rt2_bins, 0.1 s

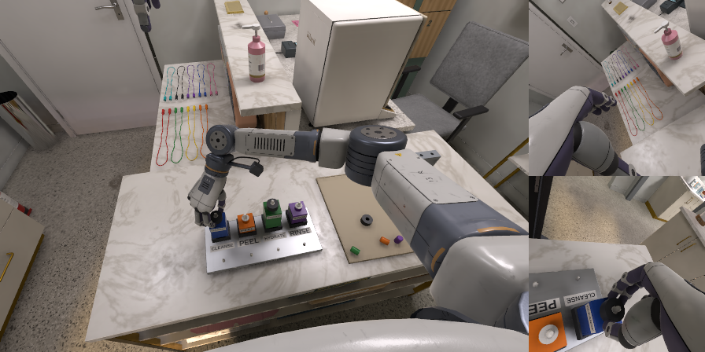R 465 50 122, 1 -1 -100, -71 70 -1, 26, tips 14 25 124, 24 67 125, 6 66 125, -10 40 61, -21 40 55. L 620 80 560, 0 0 -100, -100 0 0, 96, tips 15 12 123, 21 -106 124, 4 -106 125, -13 -107 122, -28 -104 102. Base. Camera 125 -16 688, 62 -13 -77, -20 -98 0

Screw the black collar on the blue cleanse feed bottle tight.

0 128 128 128 128 128 91 226 128 129 128 128 127 128 128 127 127 128 128 128 128 128 127 128 128 128 128 128 128 0 128 128 128 128 128 128 128 128 128 128 128 128 128 128 128 128 128 128
